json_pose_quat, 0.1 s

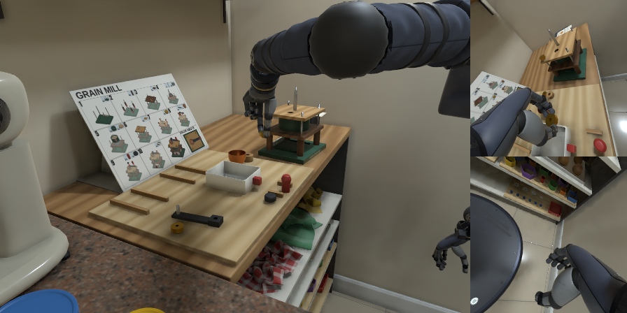R 96 -290 488, -37 0 -93, 93 0 -37, 60, tips 15 9 125, 21 84 126, 4 85 125, -12 85 122, -28 87 109. L 442 342 1060, 0 1 -100, -81 59 1, 19, tips 15 -29 124, 24 -62 125, 7 -64 125, -11 -43 56, -22 -42 51. Camera -155 956 1308, 71 -61 -35, -65 -76 -1
{"right": {"position": [0.096, -0.290, 0.488], "rotation": [0.134, -0.695, -0.694, 0.133], "gripper": 0.060, "thumb": [0.015, 0.009, 0.125], "index": [0.021, 0.084, 0.126], "middle": [0.004, 0.085, 0.125], "ring": [-0.012, 0.085, 0.122], "little": [-0.028, 0.087, 0.109]}, "left": {"position": [0.442, 0.342, 1.060], "rotation": [0.000, -0.453, 0.892, 0.004], "gripper": 0.019, "thumb": [0.015, -0.029, 0.124], "index": [0.024, -0.062, 0.125], "middle": [0.007, -0.064, 0.125], "ring": [-0.011, -0.043, 0.056], "little": [-0.022, -0.042, 0.051]}}

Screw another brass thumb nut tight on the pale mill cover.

{"right": {"middle": [0.004, 0.084, 0.125], "little": [-0.027, 0.087, 0.109]}, "left": {"position": [0.473, 0.300, 1.072], "rotation": [0.002, -0.498, 0.867, 0.000], "gripper": 0.004, "thumb": [0.016, -0.045, 0.119], "index": [0.023, -0.054, 0.122], "middle": [0.006, -0.055, 0.122], "little": [-0.021, -0.041, 0.051]}}
